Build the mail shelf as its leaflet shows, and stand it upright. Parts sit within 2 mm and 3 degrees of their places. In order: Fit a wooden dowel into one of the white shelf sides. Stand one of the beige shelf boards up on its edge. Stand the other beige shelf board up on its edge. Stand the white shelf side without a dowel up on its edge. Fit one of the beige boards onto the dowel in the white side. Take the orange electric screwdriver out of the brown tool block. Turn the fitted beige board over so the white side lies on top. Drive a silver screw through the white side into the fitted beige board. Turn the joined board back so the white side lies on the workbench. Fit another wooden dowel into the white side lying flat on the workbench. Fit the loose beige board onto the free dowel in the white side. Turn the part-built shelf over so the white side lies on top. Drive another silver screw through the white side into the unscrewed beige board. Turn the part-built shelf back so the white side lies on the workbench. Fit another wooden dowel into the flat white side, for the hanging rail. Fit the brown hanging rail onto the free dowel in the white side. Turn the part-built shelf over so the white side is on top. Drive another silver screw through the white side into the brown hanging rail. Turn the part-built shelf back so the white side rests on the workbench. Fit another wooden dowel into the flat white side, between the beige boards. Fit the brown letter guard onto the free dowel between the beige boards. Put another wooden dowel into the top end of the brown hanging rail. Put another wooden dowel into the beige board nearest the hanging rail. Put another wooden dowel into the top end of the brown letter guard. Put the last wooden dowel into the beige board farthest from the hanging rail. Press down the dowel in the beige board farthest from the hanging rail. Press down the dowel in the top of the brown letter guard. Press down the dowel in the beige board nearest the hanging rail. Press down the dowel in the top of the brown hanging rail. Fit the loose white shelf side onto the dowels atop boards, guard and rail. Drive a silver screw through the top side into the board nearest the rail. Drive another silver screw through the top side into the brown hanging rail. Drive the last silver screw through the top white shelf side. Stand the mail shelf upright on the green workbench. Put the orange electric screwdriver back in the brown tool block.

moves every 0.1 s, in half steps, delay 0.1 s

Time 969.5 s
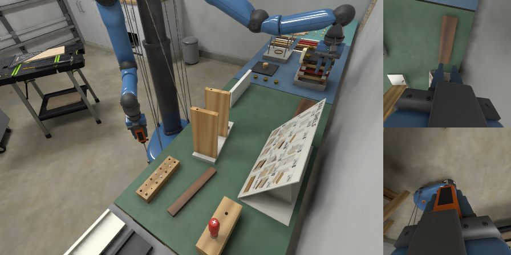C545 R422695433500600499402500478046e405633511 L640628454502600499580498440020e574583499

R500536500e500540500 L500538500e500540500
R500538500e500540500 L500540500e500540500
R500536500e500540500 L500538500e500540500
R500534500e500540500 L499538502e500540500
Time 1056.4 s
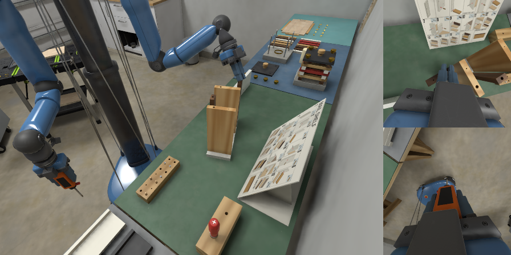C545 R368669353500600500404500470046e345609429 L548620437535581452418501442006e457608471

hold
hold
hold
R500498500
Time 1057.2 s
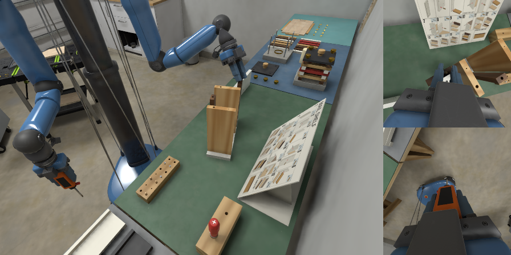C545 R368669353500600500404500470046e345609429 L548619437535581452418501442020e457608471

L467458453
L445484424500502500500
L432494410498504499500
L429496408496504500500
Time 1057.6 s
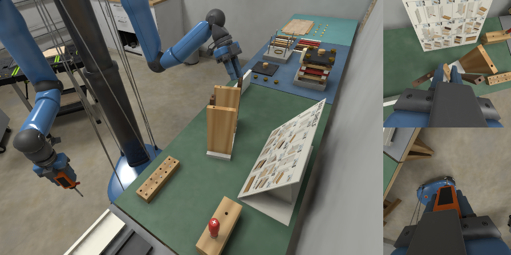C545 R368669353500600500404500470046e345609429 L539611425535581452418501443020e456608469

L428502409494504499500
L427508411494504499500
L425514414493506500500
L423518418494506503500
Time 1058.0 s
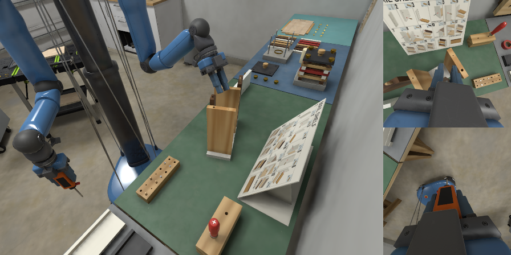C545 R368669353500600500404500470046e345609429 L525612407534579449417501445020e447609470

L422526420495504504500
L421538421
L421548429498502503500
L423554434
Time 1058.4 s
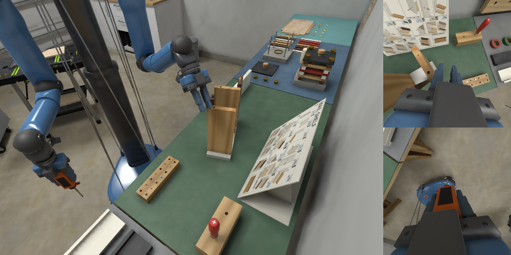C545 R368669353500600500404500470046e345609429 L505619386531578446415497447020e442609473

L426564440501500503500
L427572446503498502500
L432576451504496500500
L432580453504496500500
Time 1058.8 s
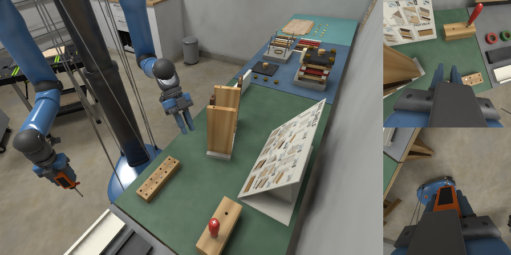C545 R368669353500600500404500470046e345609429 L489634373531579448416497446020e442609476

L435584457504496500500
L435586460505496499500
L433586463
L433584463503498499500
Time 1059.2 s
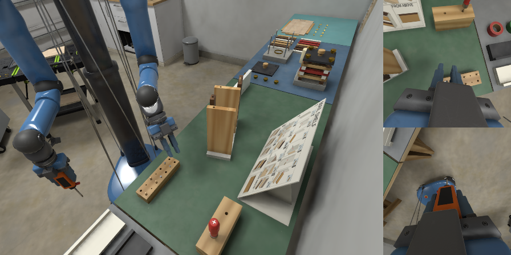C545 R368669353500600500404500470046e345609429 L474653364534581452418500443020e443609472

L432580462
L433572461502500501500
L444556469501500503500
L459538479500500504500
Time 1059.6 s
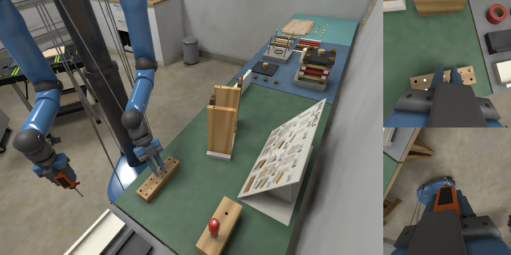C545 R368669353500600500404500470046e345609429 L461668356535581453418502442020e443609463

L478518490
L495504497
hold
hold
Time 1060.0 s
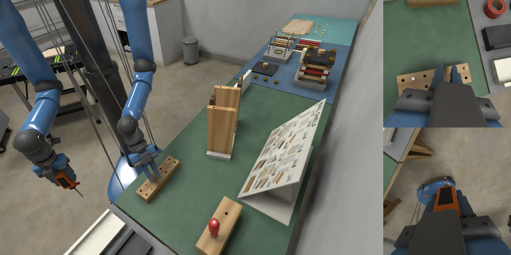C545 R368669353500600500404500470046e345609429 L455673353533582453418500442020e442608459

hold
hold
L499516502
L499530502
L500530500
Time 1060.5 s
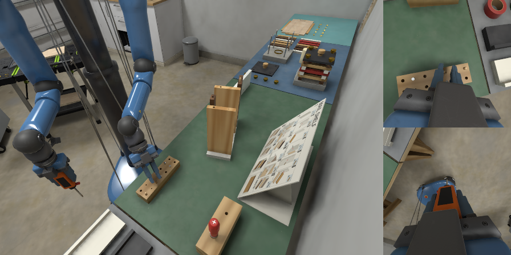C545 R368669353500600500404500470046e345609429 L455675353533582453418500442020e442608458

L500522500
L500512500
hold
hold
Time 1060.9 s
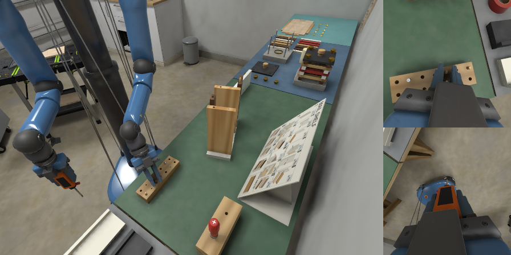C545 R368669353500600500404500470046e345609429 L455680353533582453418500442020e442608457

L499500502500500500480
hold
hold
hold
hold
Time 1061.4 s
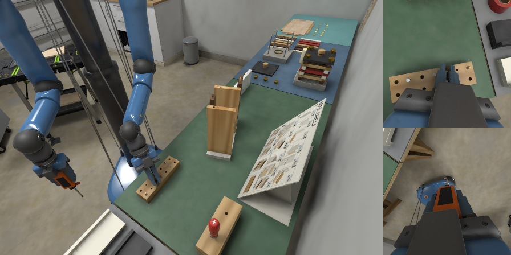C545 R368669353500600500404500470046e345609429 L455680353533582453418500442010e442608457

hold
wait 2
L502478501
L502456504
L511444513502494501500
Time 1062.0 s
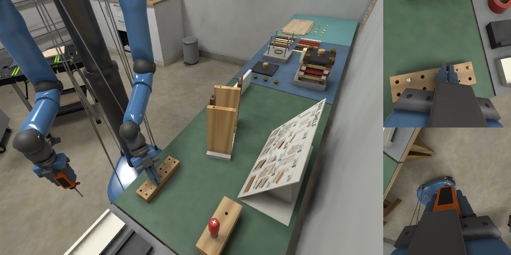C545 R368669353500600500404500470046e345609429 L455678353533582453418500442006e442608457

L524436526503490499500
L544432544501484498500
L560428556499478497500
L562424560499478497500
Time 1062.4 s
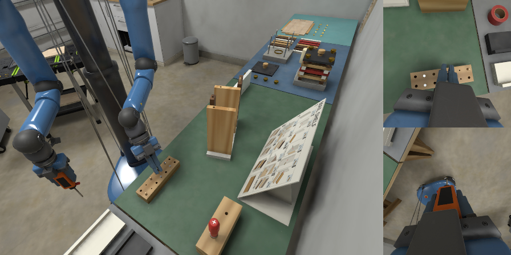C545 R368669353500600500404500470046e345609429 L459666357535582456421501438006e443609464

L561420559498478496500
L562420557496478495500
L562420557496478495500
L561418559498476496500
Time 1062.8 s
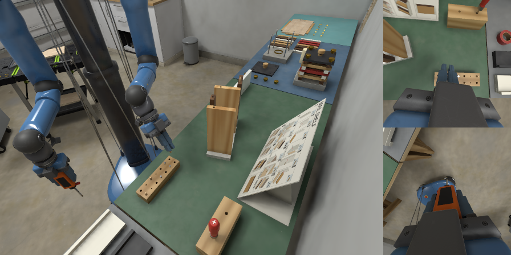C545 R368669353500600500404500470046e345609429 L474647372544581461434500425006e443609474

L562420560498476496500
L563424562498476496500
L563426567498474496500
L564432572498472496500
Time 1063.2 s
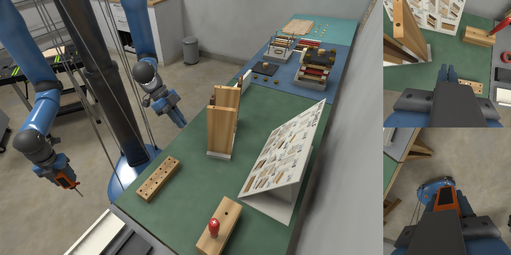C545 R368669353500600500404500470046e345609429 L487629385552579468448499415006e442609478

L565438575499470497500
L569446580500468500500
L573456582502466501500
L575470586502464504500
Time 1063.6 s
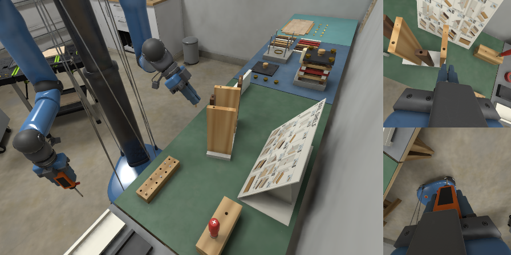C545 R368669353500600500404500470046e345609429 L502616402558578479468498405006e441609479

L577482587502462504500
L577494587504462505500
L573502585503464506500
L558506567501474503500
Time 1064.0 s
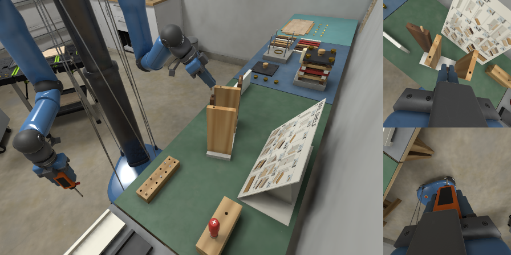C545 R368669353500600500404500470046e345609429 L518611421559581496494499400006e442609474

L539508548502482501500
L520504525502490501500
L507500508500496500500
hold
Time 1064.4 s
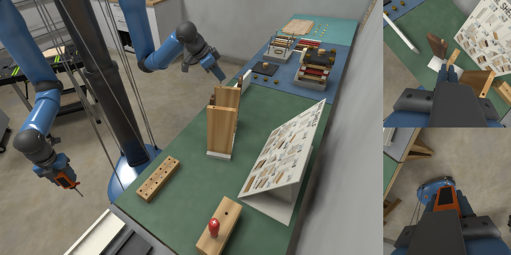C545 R368669353500600500404500470046e345609429 L527613432557582505509500400006e444609472

hold
L501512498
L501524498
L500524500
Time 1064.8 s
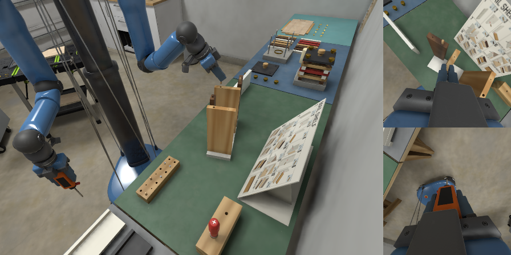C545 R368669353500600500404500470046e345609429 L527614431557582505510500400006e443609472

L499518502
L499510502
hold
L500502500
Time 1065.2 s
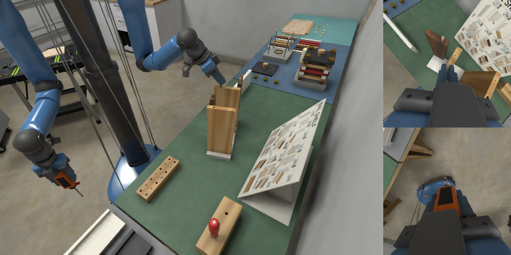C545 R368669353500600500404500470046e345609429 L527617431557582505509500400006e441609474

hold
hold
L500510500
L500520500
L500526500
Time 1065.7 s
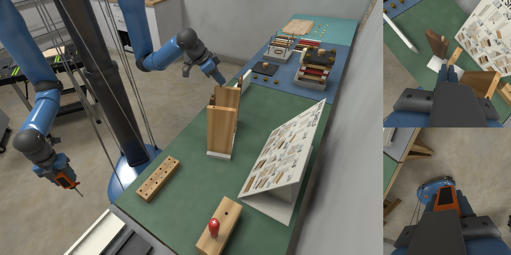C545 R368669353500600500404500470046e345609429 L527618431557582505510500400006e441609474

L500528500
L500526500
hold
hold
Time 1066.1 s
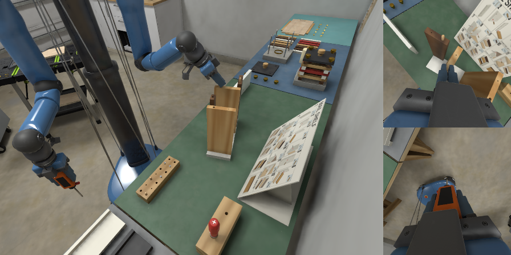C545 R368669353500600500404500470046e345609429 L527620431559581505510499400006e440609475

L500510500501500503500
L500502500500500500514
L502498501
L500498500
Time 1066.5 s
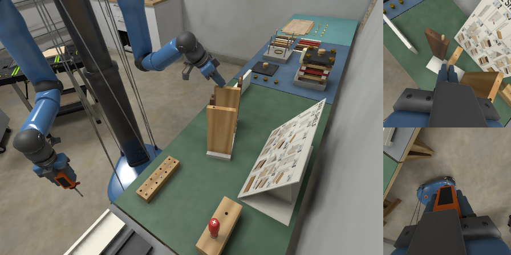C545 R368669353500600500404500470046e345609429 L527620431559580505509500400006e439609475

hold
hold
hold
hold
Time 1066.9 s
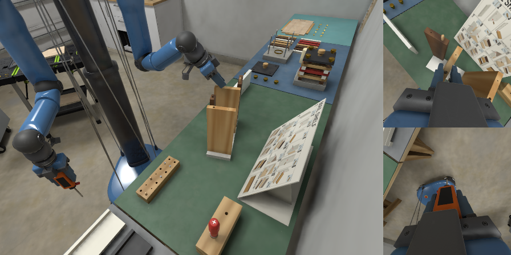C545 R368669353500600500404500470046e345609429 L527620431559581505509499400020e440609475

hold
hold
hold
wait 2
L495472497500502500500
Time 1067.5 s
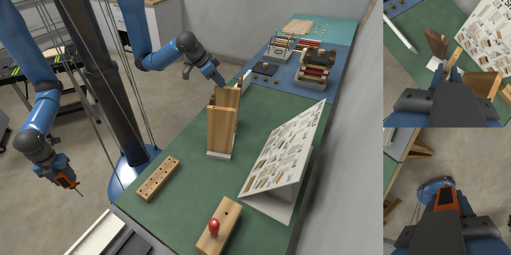C545 R368669353500600500404500470046e345609429 L527620431559581505509499400020e440609475

L485450489500504500500
L456472465502514501500
L429506440503524502500
L417526428505528503500
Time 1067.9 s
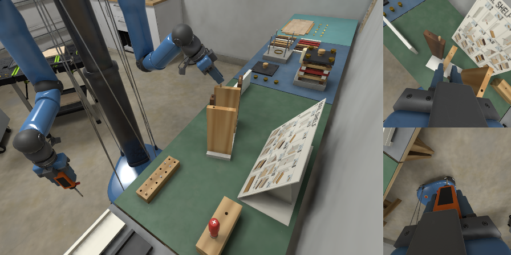C545 R368669353500600500404500470046e345609429 L522613427559581502504500400020e441609474

L418538427505530503500
L420548428505532503500
L423558430504532505500
L427562430502532504500
